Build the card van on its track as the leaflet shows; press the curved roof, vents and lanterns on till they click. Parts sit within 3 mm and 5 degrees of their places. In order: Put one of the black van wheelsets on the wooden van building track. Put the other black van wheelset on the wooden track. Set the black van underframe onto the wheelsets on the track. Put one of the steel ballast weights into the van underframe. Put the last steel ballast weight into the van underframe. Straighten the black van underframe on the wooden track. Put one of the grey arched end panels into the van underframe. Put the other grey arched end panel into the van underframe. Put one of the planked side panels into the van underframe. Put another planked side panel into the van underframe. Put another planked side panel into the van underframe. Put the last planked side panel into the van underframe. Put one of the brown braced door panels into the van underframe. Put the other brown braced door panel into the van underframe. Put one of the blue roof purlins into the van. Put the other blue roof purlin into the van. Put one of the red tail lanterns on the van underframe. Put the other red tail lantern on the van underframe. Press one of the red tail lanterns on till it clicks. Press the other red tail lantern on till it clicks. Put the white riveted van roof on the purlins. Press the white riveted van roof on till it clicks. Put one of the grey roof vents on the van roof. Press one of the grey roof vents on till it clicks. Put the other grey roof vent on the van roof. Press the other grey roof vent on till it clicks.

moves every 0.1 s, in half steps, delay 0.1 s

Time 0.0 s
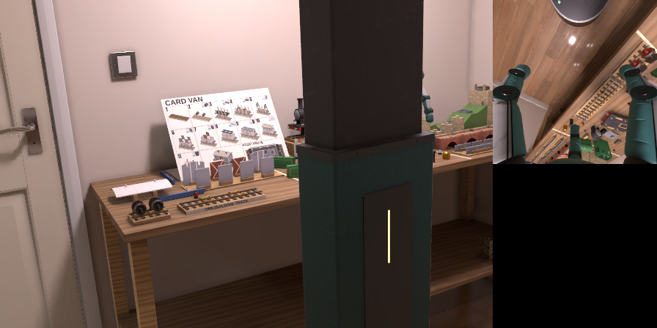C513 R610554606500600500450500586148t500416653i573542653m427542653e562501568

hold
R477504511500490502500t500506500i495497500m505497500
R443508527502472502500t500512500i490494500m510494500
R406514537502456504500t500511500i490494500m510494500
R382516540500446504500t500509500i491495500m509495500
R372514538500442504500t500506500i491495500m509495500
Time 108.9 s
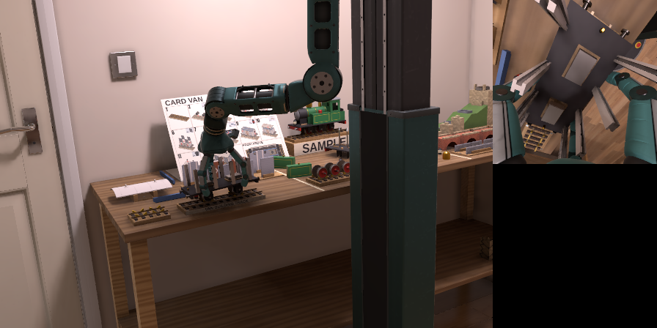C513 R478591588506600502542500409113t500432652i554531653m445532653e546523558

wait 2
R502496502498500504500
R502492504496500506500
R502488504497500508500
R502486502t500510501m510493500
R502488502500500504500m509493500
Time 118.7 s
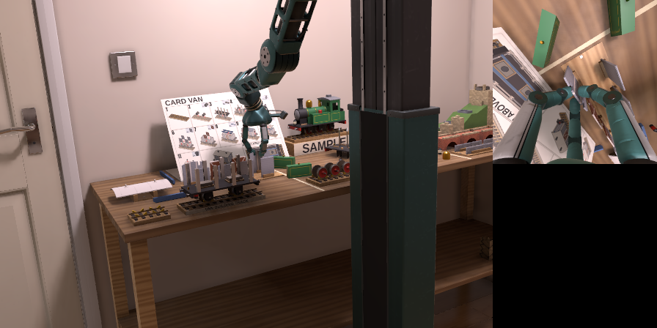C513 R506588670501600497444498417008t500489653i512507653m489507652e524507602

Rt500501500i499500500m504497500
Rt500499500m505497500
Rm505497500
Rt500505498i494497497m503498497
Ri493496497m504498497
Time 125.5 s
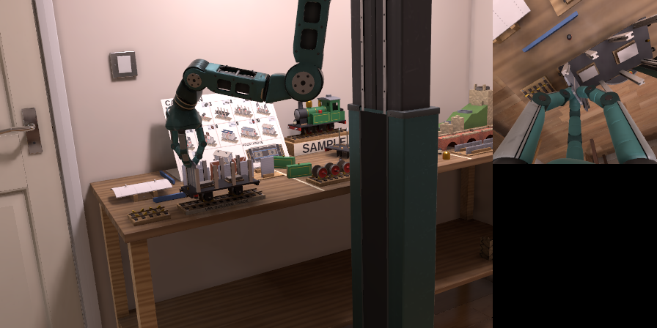C513 R458573584503600504583500445002t500492653i510506653m493504652e536522560

Ri493497496m503497498
Ri493497497m502497498
Ri493498497m502497498
Rt500503499i495498498m502498499
Rt500501500i498499499m501499500
Rt500499500i501500500m499500500
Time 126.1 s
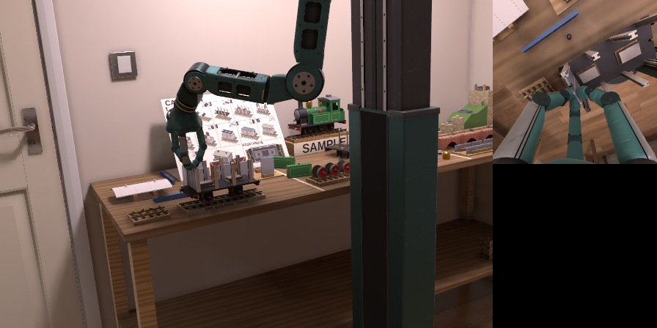C513 R458574584503600505583500445003t500492653i510506653m492504652e536522560

Rt500498500
Rt500498500i501501500m498501500
Rt500497500i502501500m497501500
Rt500493500i505503499m494503500
hold
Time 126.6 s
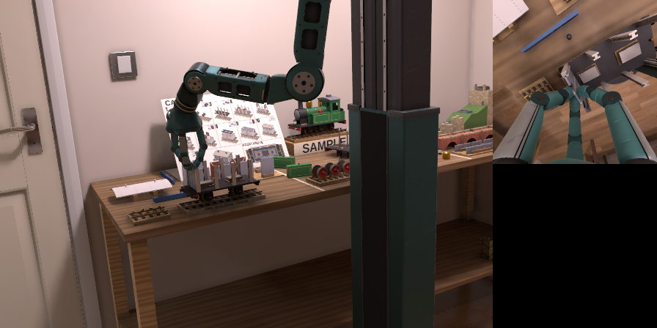C513 R458574584503600505583500445008t500489653i513507653m490506652e536522560

Ri502501500
hold
Ri499499500
hold
R500498500
R500492500
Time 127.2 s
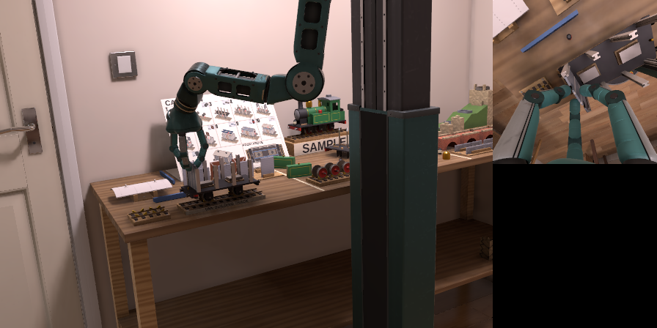C513 R458574584503600505583500445017t500483653i515509653m486508652e536522560

R500484500
R500476500
R500472500
R500480500
hold
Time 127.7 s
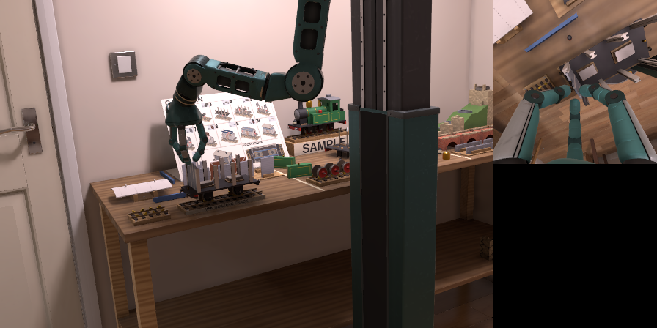C513 R458569584503600505583500445017t500483653i515509653m486508652e535522560

hold
hold
R499482512500504500500t500496500i503501500m496502500
R496466532498510500500
R493466571498522502500
R489478607498532502500
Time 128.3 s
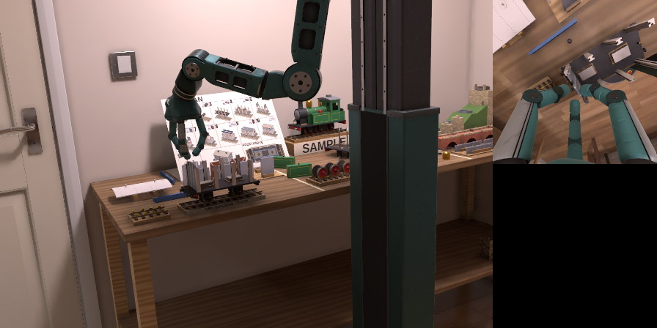C513 R458564588503600504580500440023t500480653i517510652m483510652e532521562

R489496629498536502500
R487510633498536502500
R487528629498534502500
R489544625498532502500
R490558619500528502500
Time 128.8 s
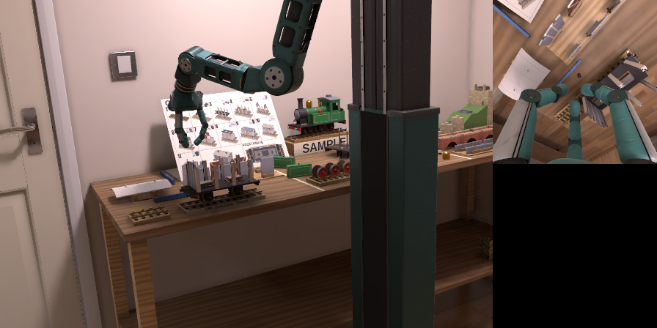C513 R454567621501600500558499418025t500479653i518510653m482510653e519517575

R490564611500524502500
R492562581500518502500
R495552546
R497532518502504500500
hold
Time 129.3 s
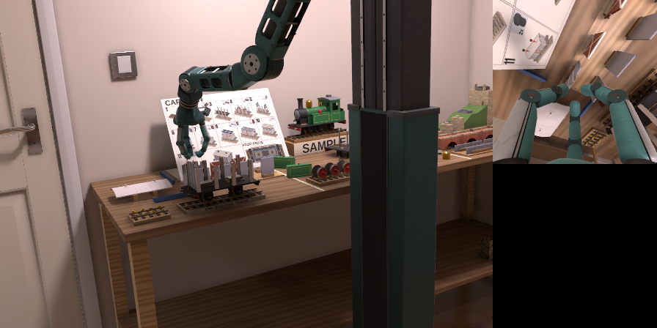C513 R453581643501600498544498410025t500479653i518510653m482510653e510509587

hold
hold
R500518500500498500500t500504500i497498500m503499500
R498532500498498500500t500506500i495497500m504497500
R500532500t500506500
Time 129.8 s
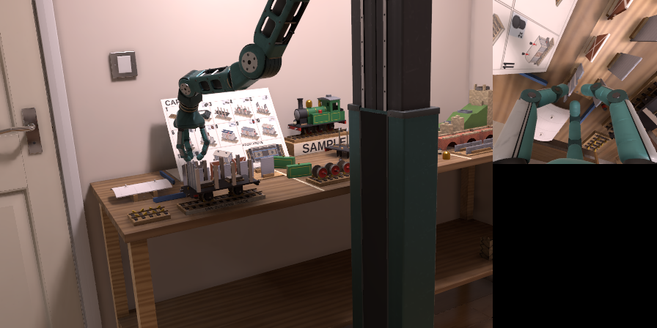C513 R453584642501600499544498410022t500481653i517510653m483510653e509508588

R500520500t500506500i495497500m505497500
R500510498t500506500i495497500m505497500
Rt500506500i495497500m505497500
Rt500506500i495497500m505497500
Rt500501499i499500499m505497499
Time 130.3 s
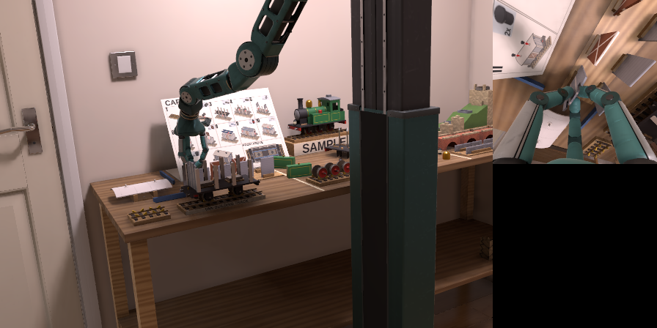C513 R452588642501600498544498410007t500489654i510506653m489506653e508508589

Rm506496499
Rt500506498i495497498m504498498
Rt500509497i493496497m504498497
hold
Rm504497497
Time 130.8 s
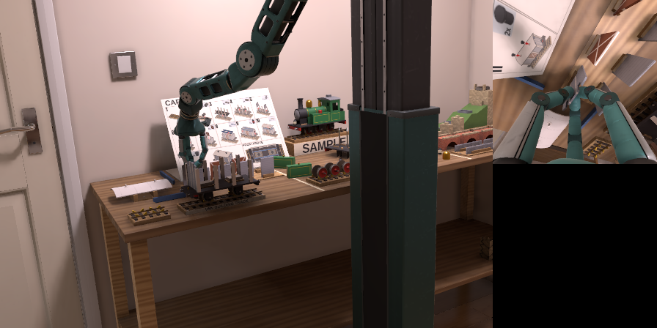C513 R452588642501600498544498410004t500490654i509505653m491505653e508508588

Ri495497498
R500498500
R500482500
R500460500
R500430500
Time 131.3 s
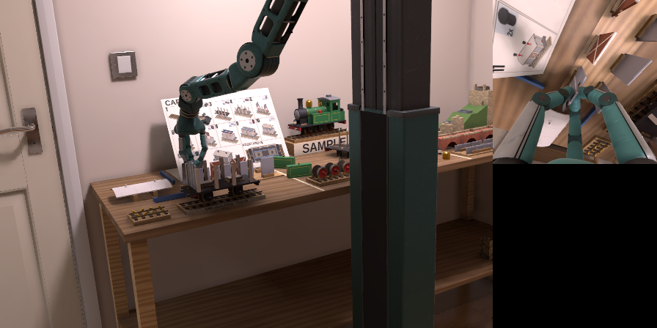C513 R452584642501600498544498410004t500490654i508505653m491505653e510509587

R506410500500502500500
R528402500500508500500
R558408500500518500500
R592440498500530500500
R618472496500540498500
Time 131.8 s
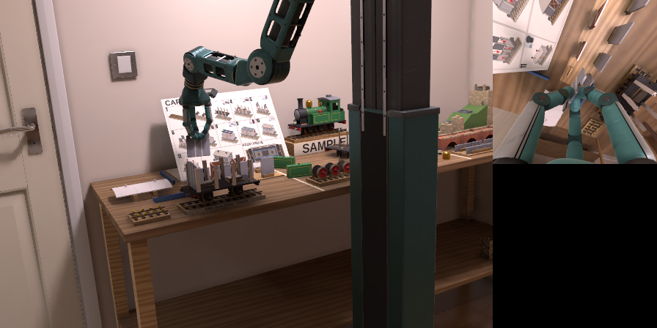C513 R463562642499600499533499405003t500490654i508505653m491505653e518514583

R630494495500544498500
R632502497500548498500
R632506497500550498500
R628506497502550498500
R616506498502548498500
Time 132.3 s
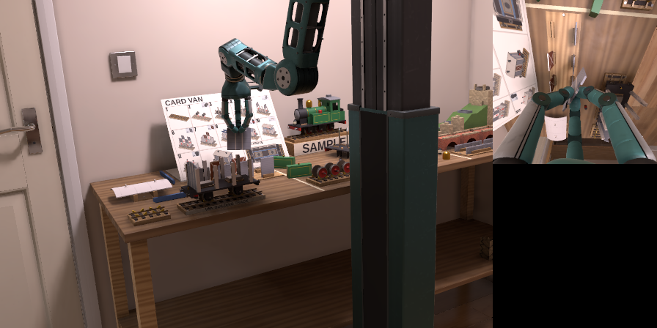C513 R497562641499600500491500400003t500490654i508505653m491505653e535521573

R594506497500542498500
R554504498500524498500
R520502501i494497497
hold
hold
